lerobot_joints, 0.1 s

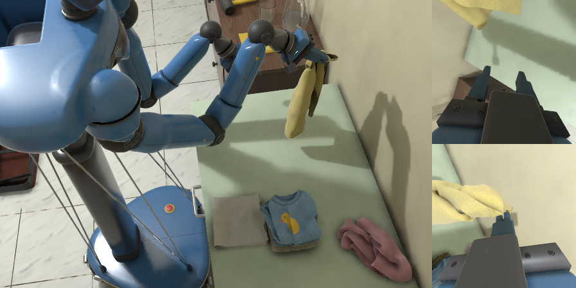R joints -35 41 104 -29 -93 -70, 656 61 1214, 84 0 -55, 55 0 84, 2. L joints 17 -4 134 26 -98 -89, 477 235 989, 57 -28 -77, -82 -20 -54, 51. Torso joints 685. Base. Camera 258 -890 2172, 4 58 -81, 99 -13 -5
{"right_j1.pos": -35.5, "right_j2.pos": 40.6, "right_j3.pos": 104.3, "right_j4.pos": -29.2, "right_j5.pos": -93.1, "right_j6.pos": -70.5, "right_grip.pos": 2, "left_j1.pos": 16.8, "left_j2.pos": -3.6, "left_j3.pos": 133.8, "left_j4.pos": 25.8, "left_j5.pos": -98.0, "left_j6.pos": -89.0, "left_grip.pos": 54, "t1.pos": 685.4, "forward.pos": 0.0, "left.pos": 0.0, "turn_left.pos": 0.0}

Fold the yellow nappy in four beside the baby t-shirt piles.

{"right_j1.pos": -36.2, "right_j2.pos": 40.2, "right_j3.pos": 101.2, "right_j4.pos": -29.8, "right_j5.pos": -90.0, "right_j6.pos": -68.3, "right_grip.pos": 0, "left_j1.pos": 16.8, "left_j2.pos": -3.6, "left_j3.pos": 133.8, "left_j4.pos": 25.8, "left_j5.pos": -98.0, "left_j6.pos": -89.0, "left_grip.pos": 54, "t1.pos": 685.4, "forward.pos": 0.2, "left.pos": 0.2, "turn_left.pos": 0.0}
